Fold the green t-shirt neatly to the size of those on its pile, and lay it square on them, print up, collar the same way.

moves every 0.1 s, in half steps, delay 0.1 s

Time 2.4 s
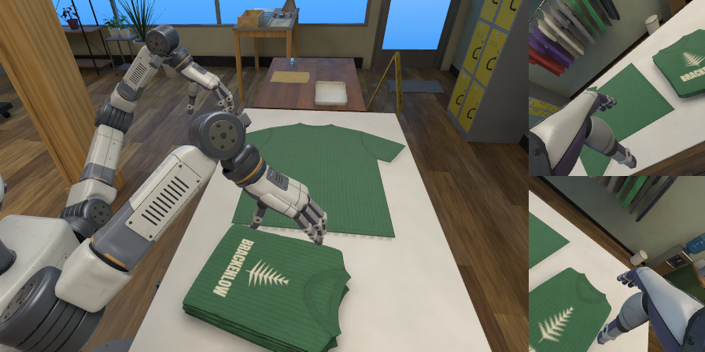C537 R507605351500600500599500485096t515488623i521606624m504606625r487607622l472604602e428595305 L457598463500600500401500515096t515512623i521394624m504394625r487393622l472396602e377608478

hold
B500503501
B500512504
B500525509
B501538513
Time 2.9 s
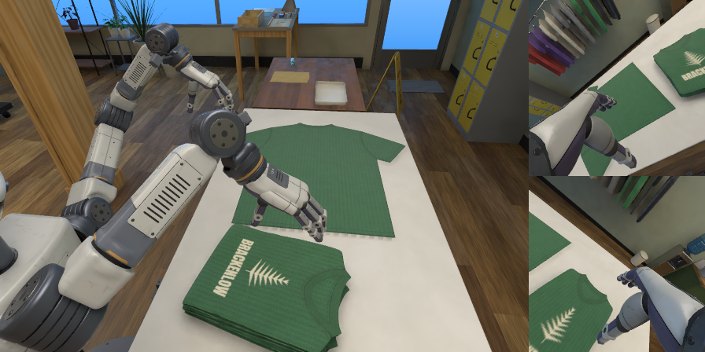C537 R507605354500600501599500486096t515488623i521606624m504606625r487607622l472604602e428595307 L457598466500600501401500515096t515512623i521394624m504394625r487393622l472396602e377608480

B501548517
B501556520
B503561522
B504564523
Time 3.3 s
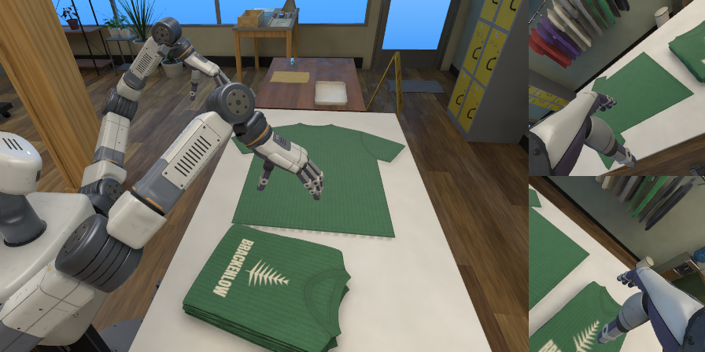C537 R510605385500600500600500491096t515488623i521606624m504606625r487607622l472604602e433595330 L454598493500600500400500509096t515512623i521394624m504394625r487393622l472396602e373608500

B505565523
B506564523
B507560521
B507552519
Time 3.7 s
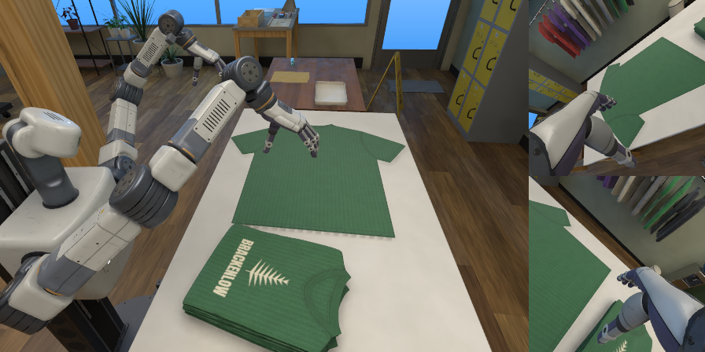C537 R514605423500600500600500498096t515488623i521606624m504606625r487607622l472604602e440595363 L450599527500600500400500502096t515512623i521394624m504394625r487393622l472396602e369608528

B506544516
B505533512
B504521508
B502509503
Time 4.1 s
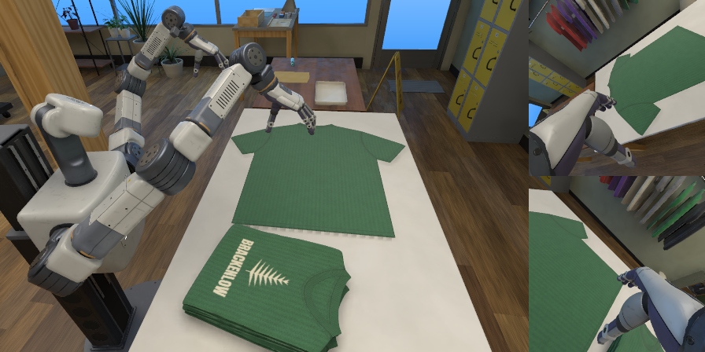C537 R515605448500600500600500502096t515488623i521606624m504606625r487607622l472604602e445595387 L447599549500600500400500498096t515512623i521394624m504394625r487393622l472396602e366608548

hold
hold
hold
hold
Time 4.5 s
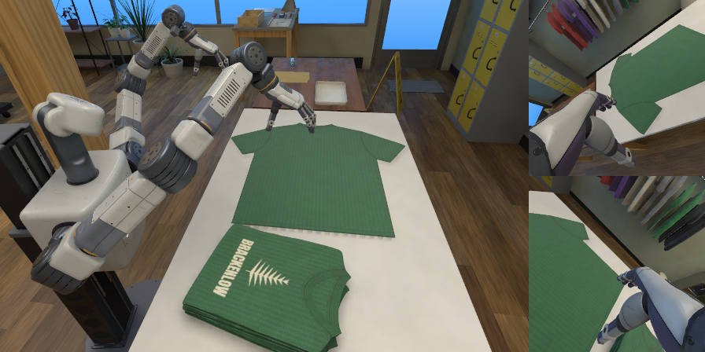C537 R515605448500600500600500502096t515488623i521606624m504606625r487607622l472604602e445595389 L447598549500600500400500498096t515512623i521394624m504394625r487393622l472396602e365608551

hold
hold
hold
hold
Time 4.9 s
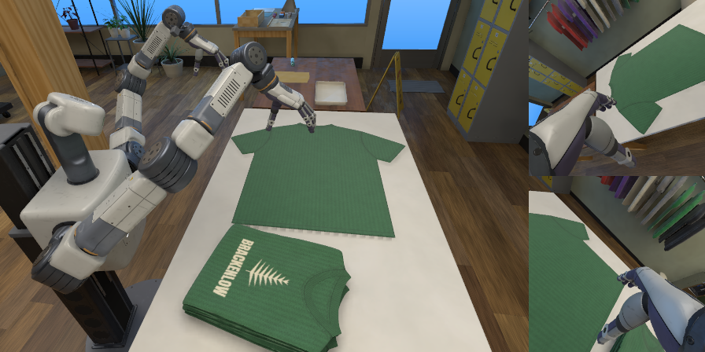C537 R515605448500600500600500502096t515488623i521606624m504606625r487607622l472604602e445595389 L447598550500600500400500498096t515512623i521394624m504394625r487393622l472396602e365608551

hold
hold
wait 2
Re505496494 Le500500503
hold
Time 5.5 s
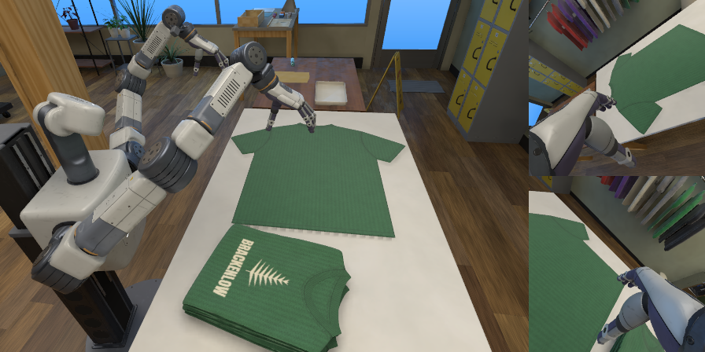C537 R515605448500600500600500502096t515488623i521606624m504606625r487607622l472604602e445595389 L447598550500600500400500498096t515512623i521394624m504394625r487393622l472396602e365608551

Re507492487 Le501500506
hold
Re508488486 Le500500507
R500502500e509488484 L500502500e500502507
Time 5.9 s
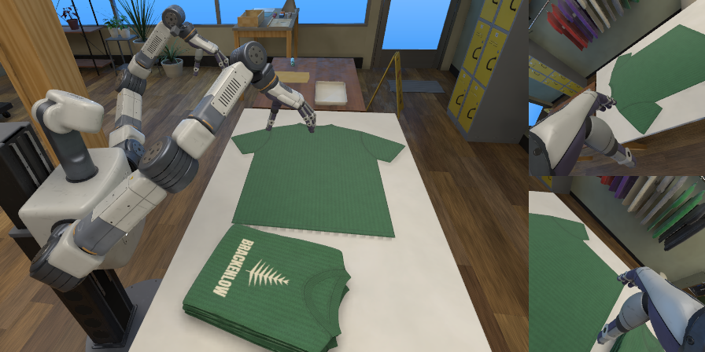C537 R515605448500600500600500502096t515488623i521606624m504606625r487607622l472604602e446594388 L447598550500600500400500498096t515512623i521394624m504394625r487393622l472396602e365608551

Re510486483 Le500502510
Re511488485 Le501502508
Re509488487 Le501502508
Re509488487 Le503502510
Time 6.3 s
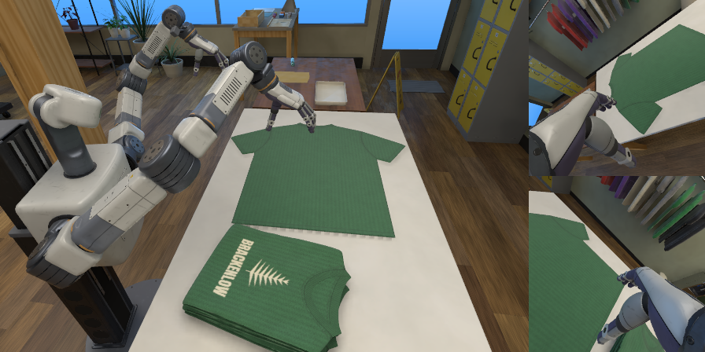C537 R515605448500600500600500502096t515488623i521606624m504606625r487607622l472604602e448592385 L447599550500600500400500498096t515512623i521394624m504394625r487393622l472396602e366608553

Re509486487 Le503502510
Re508484486 Le505504511
Re509486487 Le506504509
Re509486487 Le507506510
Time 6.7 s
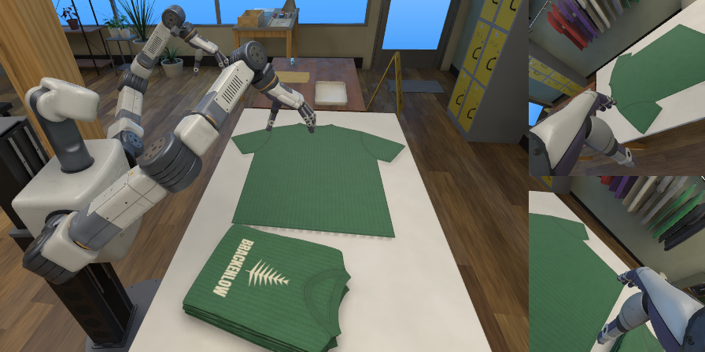C537 R515605448500600500600500502096t515488623i521606624m504606625r487607622l472604602e450589382 L447599550500600500400500498096t515512623i521394624m504394625r487393622l472396602e366609555

Re509486487 Le507506510
Re508484489 Le510508510
Re507486490 Le511510508
Re507486490 Le514510508
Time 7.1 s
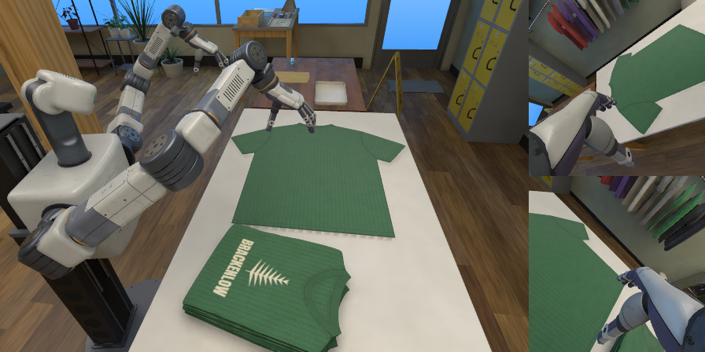C537 R516605448500600500600500502096t515488623i521606624m504606625r487607622l472604602e452586380 L447599550500600500400500498096t515512623i521394624m504394625r487393622l472396602e368610557

Re507486490 Le516512509
Re507486490 Le521516508
Re506488492 Le526520509
Re506488492 Le534524507
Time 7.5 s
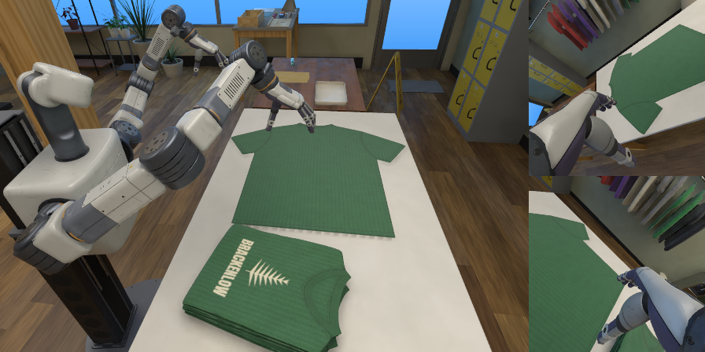C537 R515605448500600500600500502096t515488623i521606624m504606625r487607622l472604602e453583378 L447598550500600500400500498096t515512623i521394624m504394625r487393622l472396602e371613558

Re505490494 Le547530507
Re505490494 Le559536503
Le550528502
Re504492495 Le526512499
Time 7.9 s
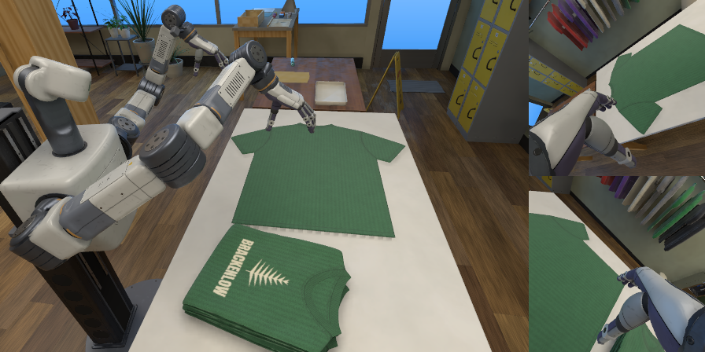C537 R515605448500600500600500502096t515488623i521606624m504606625r487607622l472604602e454581376 L447599550500600500400500498096t515512623i521394624m504394625r487393622l472396602e380619560

hold
Re502494497 Le497498500
hold
R500498500e502494497 Le498498499
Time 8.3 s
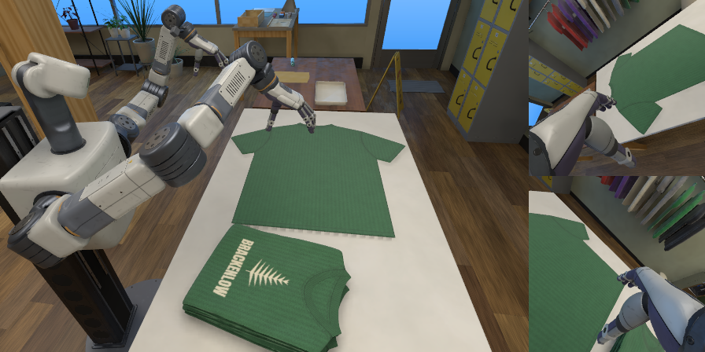C537 R515605448500600500600500502096t515488623i521606624m504606625r487607622l472604602e455580376 L447598550500600500400500498096t515512623i521394624m504394625r487393622l472396602e384621560

hold
R500498500
hold
hold
R494510498t500502500i500499500r500499500l500499500 L504510501t500498500i500501500r500501500l500501500e502508497
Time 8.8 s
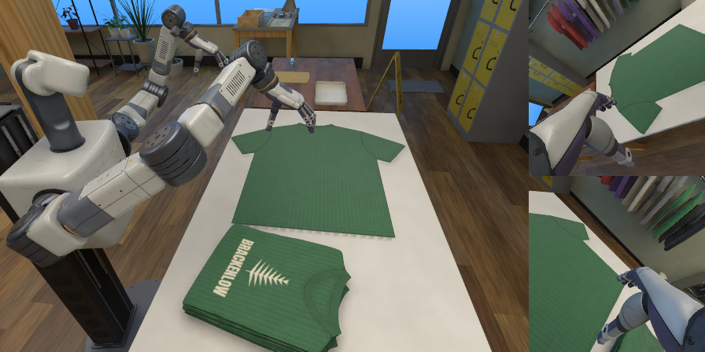C537 R515605448500600500600500502096t515488623i521606624m504606625r487607622l472604602e455579375 L447599550500600500400500498096t515512623i521394624m504394625r487393622l472396602e383621560

R487520493t500507502i500496501m500498500r500497500l500498501 L508522503t500493502i500504501m500502500r500503500l500502501e504524498
R483530490500502500500t500508502i500495501m500495500 L510534503t500492502i500505501m500505500e507532497
R480534490t500502501i500497501r500496500l500498501 L512538504t500498501i500503501r500504500l500502501e512538497
R478540489r500498500l500498501 L514544505l500502501e511542495
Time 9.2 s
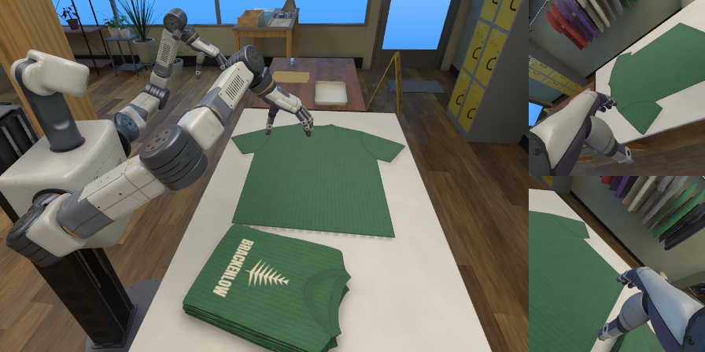C537 R514608448500600500600500502096t515492624i521603625m504605625r488604622l472603603e456580372 L448601550500600500400500498096t515508624i521397625m504395625r488395622l472397603e384624559

R475542490t500500499i500498500m500497500r500496500l500499501 L514546505t500501500i500501500m500501500r500504500l500502501e509542494
R473544486500502500500t500507501i500496501m500498500l500498501 L514550505t500493501i500504501m500502500l500502501e503544492
R471546486t500503500i500496500m500496500r500496500l500500501 L516552505t500497500i500504500m500505500r500504500l500499500e497540493
R471550486499502502500t500507501i500496500r500497500l500496502 L516556505t500498499r500503500l500503502e493542493
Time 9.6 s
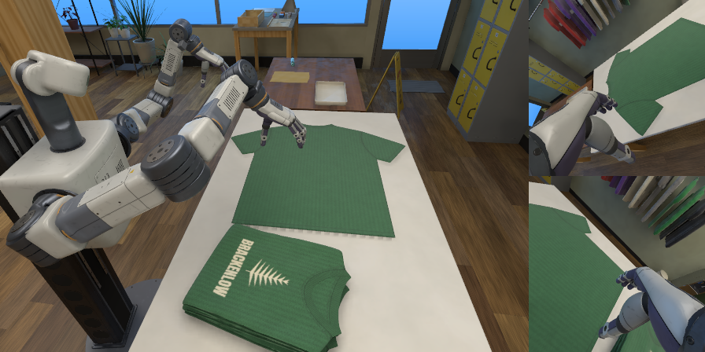C537 R509617445501600500600499501088t515496625i521599626m504600625r488600622l472601604e458582366 L451611551500600500400500498090t515505625i521401626m504399625r488400622l472400604e386633558

R471554486499502502500t500518501i500491501m500494500r500495500l500495503 L517558507t500498500m500501500r500505500l501505503e489542492
R469554485t500501500i500499500m500499500 L517558507t500481501i500509501m500505500e480534493
R467556484500502500500t500508500i500496500m500496500r500495500l500496502 L520560507t500496500i500504500r500505500e472528494
R466556483t500495498i500501499m500496500l500498501 L518562506m500505500l500502501e469522495
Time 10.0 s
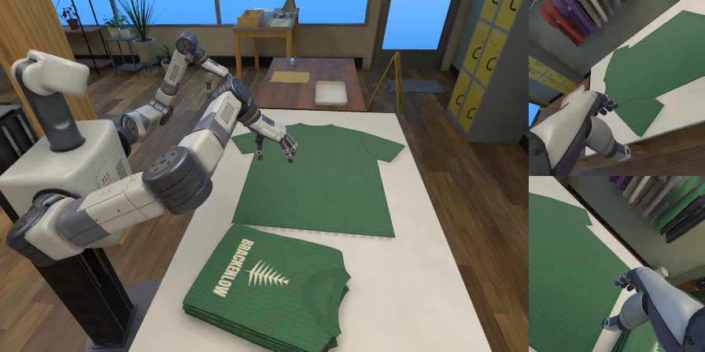C537 R503627442500600500600500500070t515508626i521591627m504595625r488595622l472595607e459585361 L454623552500600500400500498078t515498625i521406626m504403625r488405622l472404607e384641557

R466556483500504500500i500499499m500495500r500495500l500497501 L518562506t500503499i500500499m500505500r500505500e473526493
R466556485t500498499i500499499m500495500l500497501 L518562506i500502499m500505500l500502501
R466556485t500503500i500497500m500495500r500495500l500497501 L520564507i500503500m500505500r500505500l500504502
R467556484500502503500i500495500m500495500l500496501 L520564507t500497500i500505500m500504500l500504502
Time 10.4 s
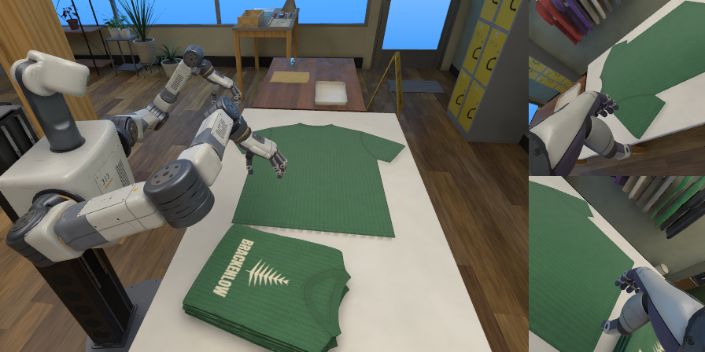C537 R497637439501600500600499498071t515504624i521591626m504591625r488590622l472592608e460589356 L457633553500600500400500498071t515496625i521409626m504410625r488410621l472406607e379646555

R467556484t500508500i500495500m500498500r500495500l500495501 L518562506i500505500m500505500r500505500l500504501
R469554485500502500500t501522498i500489500m500495500l500496500 L518558506t500497500i500504500l500505501
R469552485500502500500t500504500i500495500m500495500r500495500l500496500 L518558506t500497500i500505500m500505500r500505500l500503500
R471550486i500497500m500495500l500497500 L517558507l499500499
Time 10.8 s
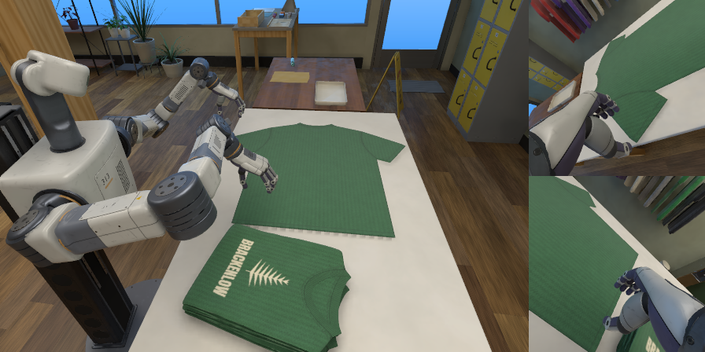C537 R490648436500600500600500497059t515511625i521585625m504586625r488585622l472586609e461593353 L461646555500600500400500498063t515493625i521415625m504416625r488415622l473413610e377653553

R471550486500502500500t499500500i500497500r500496500l500496500 L515556506t500497500i500505500m500504500r500504500l499503498
R472546487t500499500i500498500m500497500 L515550506t500497500l499502498
R474544488500502500500t500507499i500496499r500496500l500497500 L514548505t500496500i500504500m500504500r500504500l500503498
R477540488499502502500t500499500i500498500m500496500l500498500 L514544505t500496500l500501499
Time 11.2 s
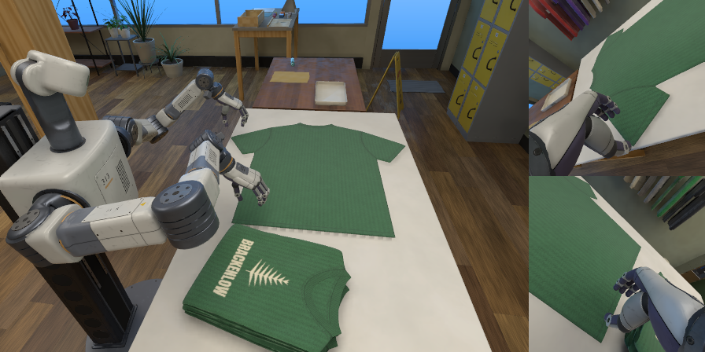C537 R484659433501600500600499495046t515517624i521578626m504580625r488580622l473581609e462597352 L465658556500600500400500498053t515489625i521421625m504421625r488420622l473420610e376659550

R478536489t500507500i500496500m500498500r500497500l500497500 L512542504t500496500i500503500m500503500r500503500l500502500
R480532490500502500500t500499500i500499500m500497500 L512536504t500496500
R484528491t500507499i500496499 L509530501i500502500
R489518495t500497500i500501500 L506518502t500488498i500507499m500504499
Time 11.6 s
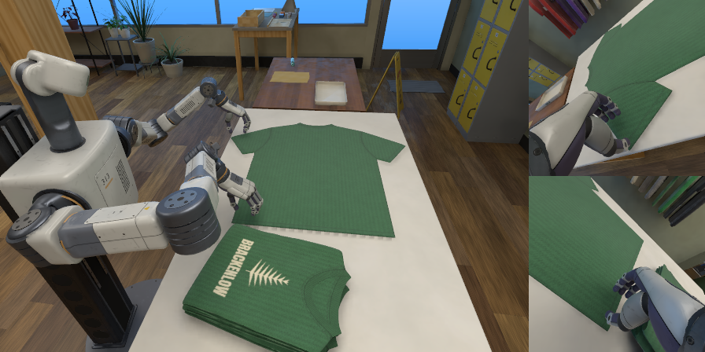C537 R479666431500600500600500494039t515521624i521575625m504577625r488576622l473578609e463600351 L467666557500600500400500498045t515485625i521424625m504424625r488424622l473422609e375662548

Ri500501501 Lt500495499i500503500m500502500
Lt500501500i500499500m500499500
hold
hold
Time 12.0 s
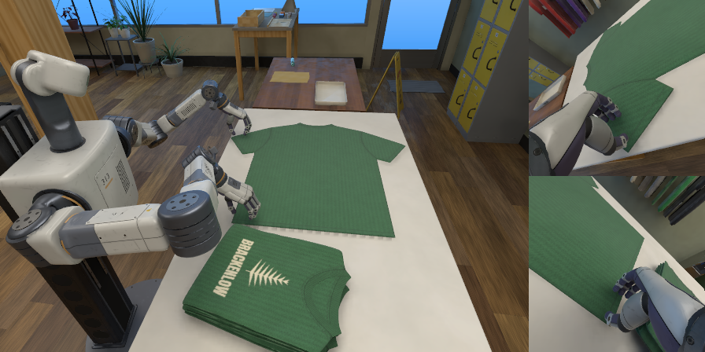C537 R478669430500600500600500494041t515519624i521575626m504575625r488576622l472578609e464601351 L468669557500600500400500498036t515478624i521428625m504426625r488424622l473422609e375663548

R502504501 L500504500i500499500
R500512500 L500512500
R500518500 L500518500
R500518500 L500518500
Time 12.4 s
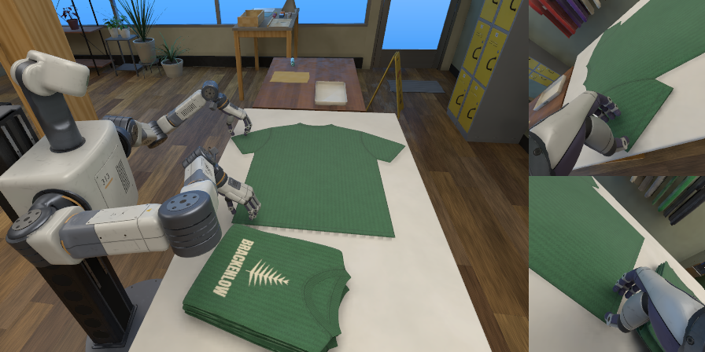C537 R478670430500600500600500494041t515519624i521575626m504575625r488576622l472578609e464602351 L468670557500600500400500498042t515482624i521425625m504425625r488424622l473422609e375663547

R500516500 L500516500
R500514500 L500516500
R500512500 L500512500
R500510500 L500510500
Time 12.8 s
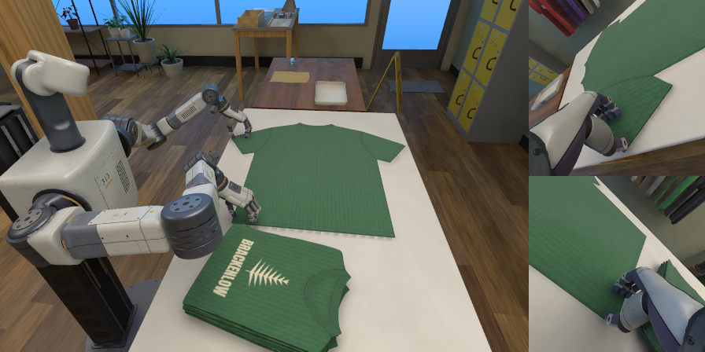C537 R478673430500600500600500494041t515519624i521575626m504575625r488576622l472578609e464603352 L468673557500600500400500498042t515482624i521425625m504425625r488424622l473422609e374665546

R500508500 L500508500
R500508500 L500510500
Ri500500499
R500508500
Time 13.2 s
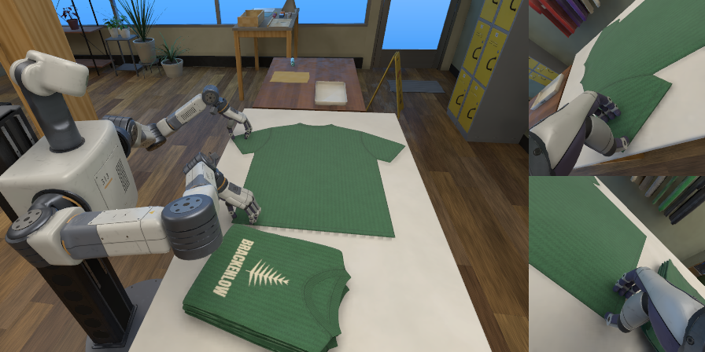C537 R478674430501600500600499494041t515518624i521575626m504575625r488576622l472578609e464604352 L468674557501600500400501498042t515482624i521425625m504424625r488424622l473422609e374665546

L500508500
R500508500 Lm499501500
hold
Rm499501501
Ri501500501
L502508501
Li501500500m500500501
Rt500500501
hold
Lm501500500
Rt500505500i500497500m500499500r500493500l500493500 Lt500495500i500502500m500502500r500507500l500506500
R500508500t501512498i499493499m500496499r500492500 Lt501487498i499506499m500504499
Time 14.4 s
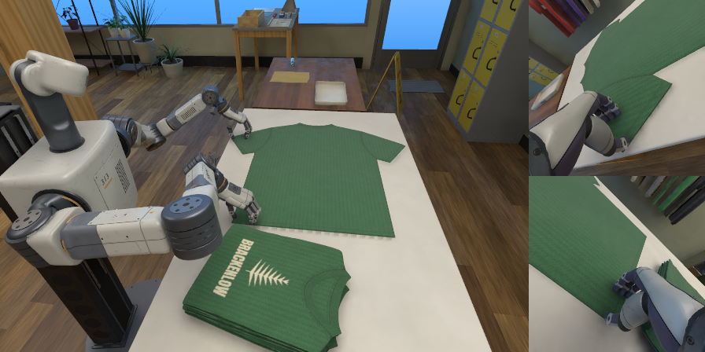C537 R478674430501600500600499494041t515519625i521575626m504575625r488576622l472578609e464604352 L468674557501600500400501498041t515482624i521425625m504425625r488424622l473422609e374665546

Rt501516496i499490498m500495499l500494500 Lt501478495i499511498m500506498l500505500
Rt501510498i500493499r500496500l500496500 Li499510498m500506498r500503500l500504500
Rt500504499m500497500r500497500l500497500 Lt501488497i500508499m500506500r500504500l500504500
Rt499498501r500497500l500497500 Lt500499500i500503500r500504500l500505500
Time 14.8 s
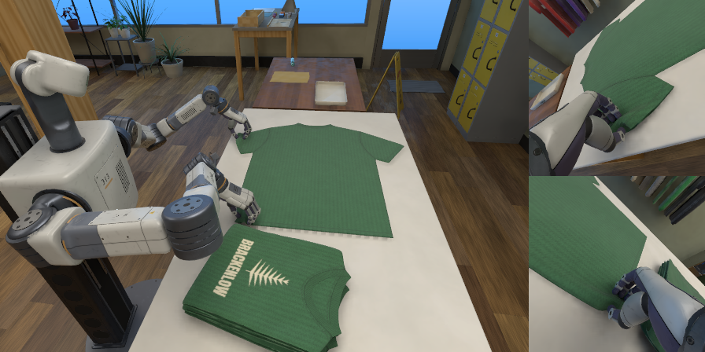C537 R478674430501600500600499494021t516532622i521567624m504570624r488568622l472570609e464604352 L468674557501600500400501498015t516463621i521434624m504431623r488431622l472429609e374666546

Rt499497501r500497500l500497500 L500506500t500505502i500500501m500502501r500504500l500504500
Rt499497501m500499501 L500508500t499506503i500500501m500501501r500504500l500504500
R500508500t500497501l500498500 Lt499506503i500499501l500503500
Ri500500501r500499500 Lt499505502r500503500l500503500
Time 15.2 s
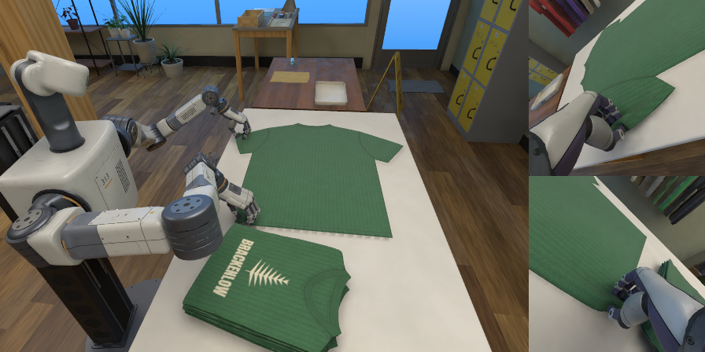C537 R478674430501600500600499494022t515530623i521566625m504568624r488564622l472566609e464604352 L468674557501600500400501498013t516464622i521437624m504435624r488436622l472434609e374666546

Rt500498501 Li500498501r500501500l500501500
Rt500497501i500502501r500502500l500502500 Lt500506501i500497501m500498501r500497500l500497500
Rt500496500m500501500r500505500l500505500 Lt500508501i500495501m500496501r500493500l500493500
Rt500496500i500503500r500506500l500506500 Lt500508501r500493500l500493500
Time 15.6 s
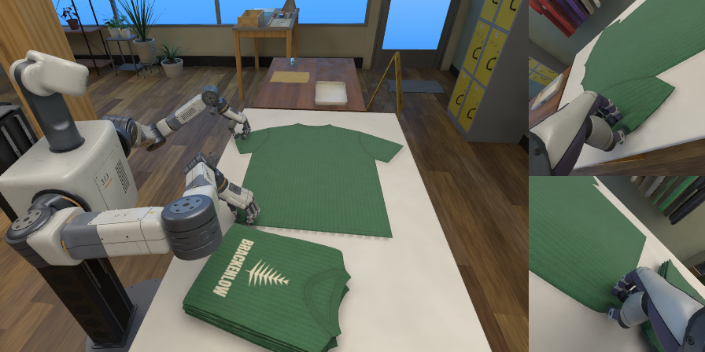C537 R478674430501600500600499494023t515528624i521566625m504568625r488564622l472566609e464604352 L468674557501600500400501498017t515468623i520436625m504435625r488437622l472435609e374666546

Lt500507501i501494501m500496501
R500508500t500497501i500503500m500501501 Lt500506501m500496501
Rt500503500i500499500r500494500l500494500 Lt500503501i501498501m500499501r500501500l500501500
Rt501512498i500494499m500498500l500494500 L500508500t500498500i500501500r500506500l500506500
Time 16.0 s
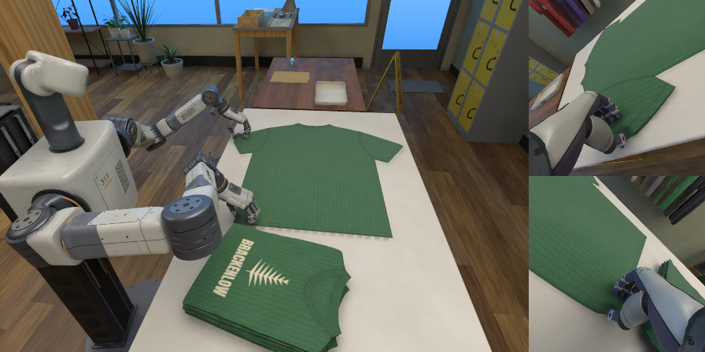C537 R478674430501600500600499494026t515526624i521567625m504568625r488570622l472571609e464604352 L468674557501600500400501498026t515473624i521433625m504432625r488431622l472429609e374666546

R500508500t502521494i500489498m500495499 Lt501491498i500504499m500503499
Rt502521493i500489497m500494498l500498500 Lt501485496i499507498m500504498
Rt501517493i500489497m500494499r500498500l500497500 Lt502478493i499511497m500506498r500502500
Rt500507497i500493498r500497500l500497500 Lt502477491i499512496m500506498l500501500
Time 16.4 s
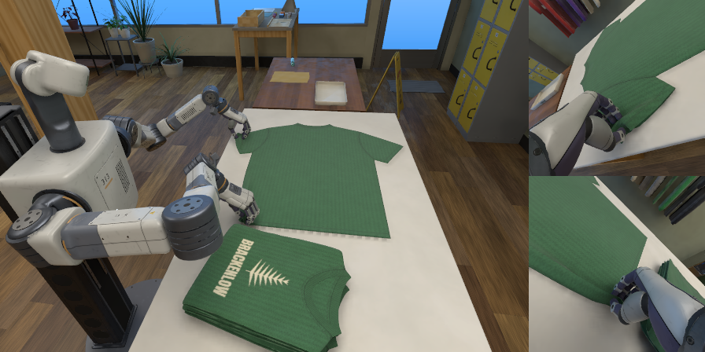C537 R478674430501600500600499494002t517544619i521560623m504563623r488563622l472565609e464604352 L468674557501600500400501498011t516463621i521438624m504435624r488437622l472435609e374666546

R497506500t500502500i499495499m500499500l500497500 Lt502486494i500509497m500505499r500502500l500502500
R497508500t499499502i499497500m500500501r500497500l500498500 L500506500t501494498i500506499m500503500r500503500l500503500
Rt499496502i500498500l500498500 L502508501t500499501i500504500m500501501l501503500
Rt499495502i500499500r500498500l500498500 Lt500502502i500502500r500503500l501503500
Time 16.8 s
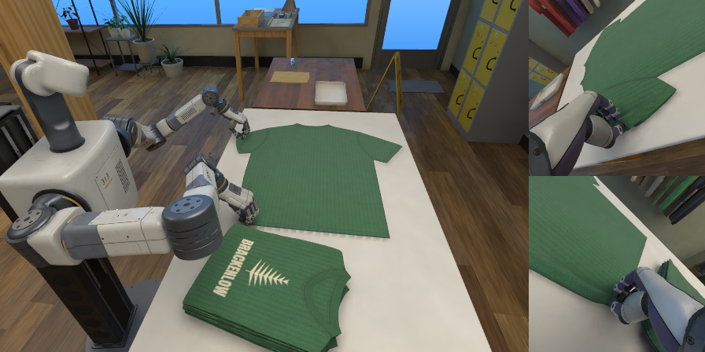C537 R478674430501600501600499494002t516543621i520559624m504562624r488560622l472562609e464604352 L468674557501600500400501498000t517455620i521440624m504439623r488440622l472437609e373666546

Rt499495502r500498500l500497500 Lt499504502i500502500r500503500l500503500
R500508500t499496502i500500501l500498500 Lt499504502i500501501m500500501
Rt499496501m500501501 Lt499504501i500500501l500501500
Rt499495501i500502501r500502500l500503500 Lt499506502i500498501m500498501r500498500l500498500
Rt500498501r499500500l500501500 Lt499507502i501497501m500499501r500496500l500496500
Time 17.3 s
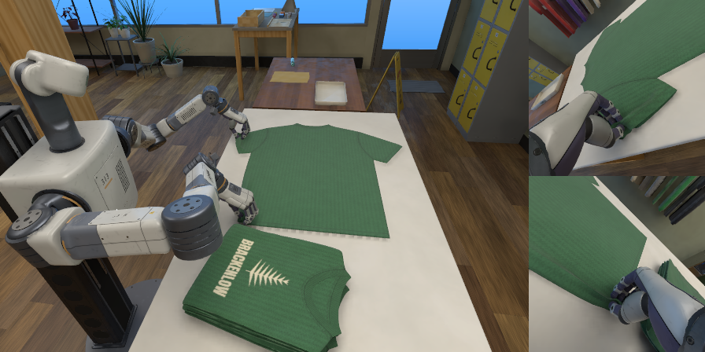C537 R478674430501600501600499494006t516538623i521559625m504561624r488557622l472559609e464604352 L468674557501600500400501498004t516460622i520442624m504440624r488443622l472441609e374666546

Rt500504500i500499500r500499500 Lt499507502
Rt501508498i500497499m500499500 Lt500507502m500499502
R500508500t501508498l500499500 L500510500t500507502i500497502
Rt501512495i500493498m500496499r500499500l500498500 Lt501498500i500499500m500500501r500505500l500505500
